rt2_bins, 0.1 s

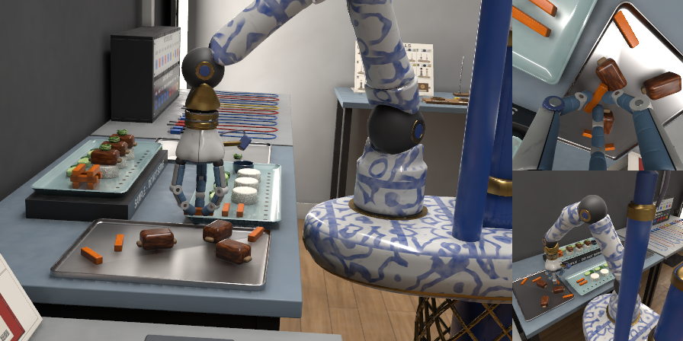R 430 160 62, 0 1 -100, -3 100 1, 15, tips 0 -17 147, 13 8 145, -12 8 145. Base. Camera 305 1345 450, 2 -97 -26, -100 -3 5

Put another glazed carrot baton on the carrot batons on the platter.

0 121 109 128 128 127 127 255 128 128 128 128 128 128 128 128 128 128 128 128
